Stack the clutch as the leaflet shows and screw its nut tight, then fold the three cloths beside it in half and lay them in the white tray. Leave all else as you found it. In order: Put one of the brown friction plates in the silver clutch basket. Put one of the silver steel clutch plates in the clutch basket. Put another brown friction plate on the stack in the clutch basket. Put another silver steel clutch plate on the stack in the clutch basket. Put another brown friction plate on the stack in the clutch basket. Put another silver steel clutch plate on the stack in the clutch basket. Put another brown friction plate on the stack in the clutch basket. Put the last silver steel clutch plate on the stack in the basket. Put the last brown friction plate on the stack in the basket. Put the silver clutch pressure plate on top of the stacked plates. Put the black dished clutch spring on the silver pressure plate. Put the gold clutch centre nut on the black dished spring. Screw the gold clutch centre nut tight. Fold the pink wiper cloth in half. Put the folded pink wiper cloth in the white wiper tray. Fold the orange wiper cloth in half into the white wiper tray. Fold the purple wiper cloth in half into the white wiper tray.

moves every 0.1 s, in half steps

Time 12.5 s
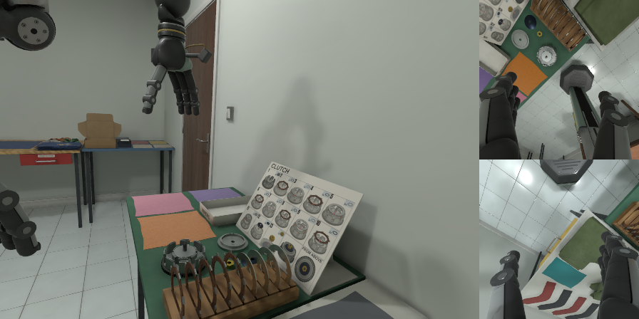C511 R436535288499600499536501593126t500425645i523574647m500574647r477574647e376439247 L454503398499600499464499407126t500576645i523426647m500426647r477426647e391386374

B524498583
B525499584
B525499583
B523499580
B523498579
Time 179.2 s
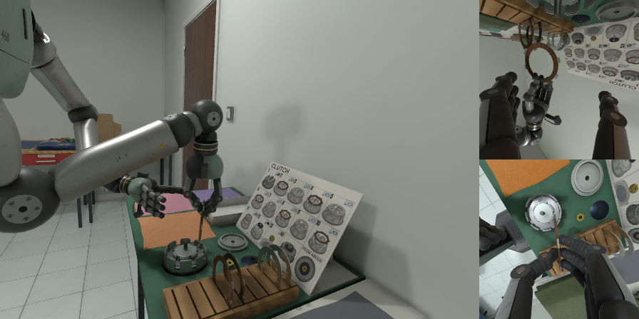C511 R475563399500599513600499510000t500491645i523507647m500508646r477507646e413540336 L450569421595511471529500596126t500576645i523426647m500426647r477426647e344514486

R515488515504526502500
R517488515504526502500
R519488515504526500500
R521488517502524500500i500493497r500493498
R525488517502524498500
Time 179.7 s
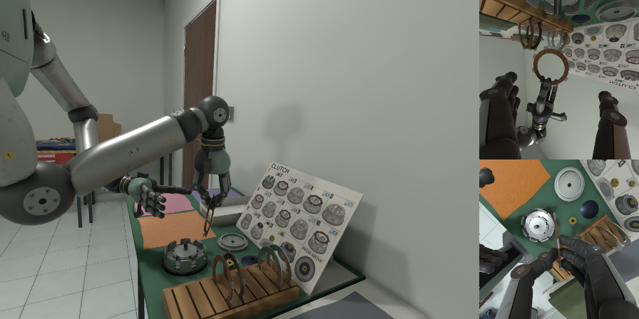C511 R480560404502599516599501486000t500491645i523507647m500508646r477507647e417538339 L450569421595511471529500596126t500576645i523426647m500426647r477426647e344514486

R525490517502524498500
R517492511502520498500
R512494507502512498500
hold
R500498498500502500500
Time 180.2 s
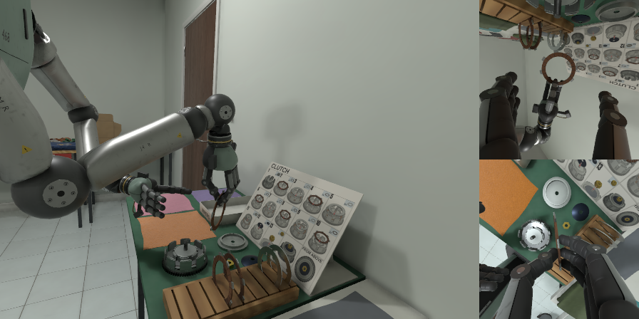C511 R485559407505598516596500471000t500491645i523507647m500507646r477507647e421536341 L450569421595511471529500596126t500576645i523426647m500426647r477426647e344514486

hold
hold
L518500491506500498500
L537502482514500495500
L555504475518500495500e551514479
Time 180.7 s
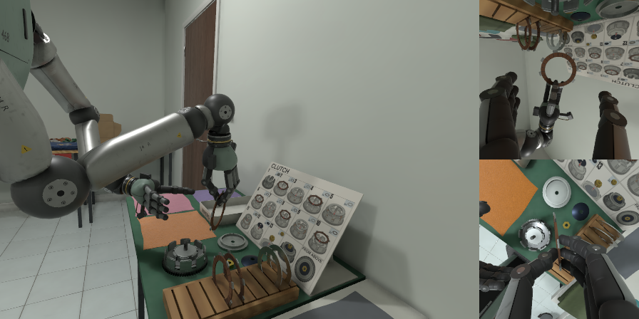C511 R484559407505599516596500470000t500491645i523507647m500507646r477507647e422536340 L454569420595510472529495596126t500576645i523426647m500426647r477426647e347516485

L567504473520500495500
L573504470516500495500
L571506471512500497500
L569506475
L567506477502500500500
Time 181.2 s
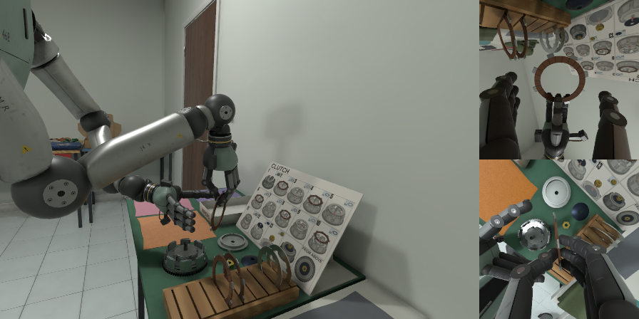C511 R485559407505599516596500470000t500491645i523507647m500507646r477507647e422536340 L474571413596511473529482594126t500576645i523426647m500426647r477426647e362521476

L551504483
L533502488
L516500493
hold
hold
